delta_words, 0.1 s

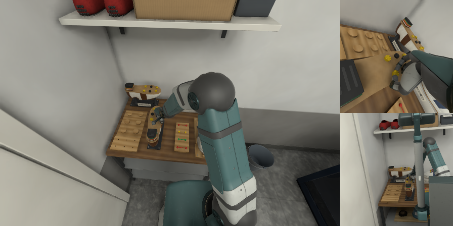R -68 685 511, 0 100 0, -43 0 90, 6, tips 16 32 107, 20 61 109, 6 45 69. Base. Head 5 50. Camera 813, 0 77 64, 100 0 0

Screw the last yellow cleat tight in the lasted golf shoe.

R down 1 tipaway 0 close 6t504504497i499495496m500500500 B500500500 E500500
